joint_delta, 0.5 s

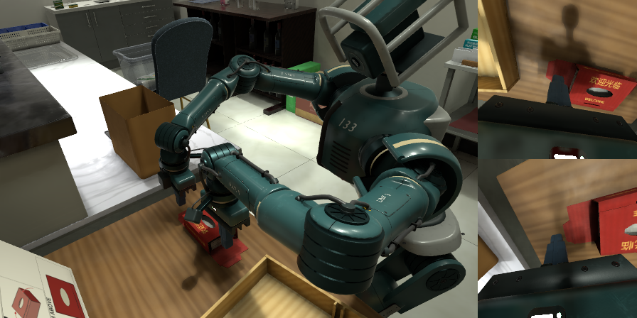R joints 108 -3 -114 63 -69 82 -154, 528 17 33, 7 -14 -99, -55 82 -15, 0. L joints 117 48 -112 117 104 -82 -79, 401 192 51, 2 2 -100, 60 -80 -1, 0. Torso joints 250. Base. Camera 354 718 600, 1 -84 -54, -100 2 -6

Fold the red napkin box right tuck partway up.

R504504498515485490483500 L483506492508478516500500 B500500500
